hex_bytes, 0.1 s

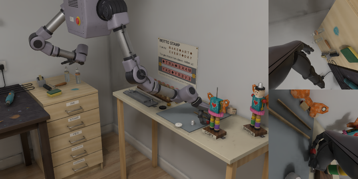R 399 833 1547, 12 94 -31, 96 -3 27, 6, tips 15 30 108, 22 59 109, 5 44 74, -11 40 66, -27 38 59. L -512 631 2154, -90 42 10, -22 -24 -94, 96, tips 15 12 123, 26 -105 124, 5 -106 125, -16 -106 122, -40 -102 103. Base. Camera 1643, -1 37 93, 100 3 0

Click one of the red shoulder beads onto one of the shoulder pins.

7FE7297A48AD85A834FFF800800800800800800800800800800800800800800800800800800800800800000800800800800800800800800800800800800800800800800800800
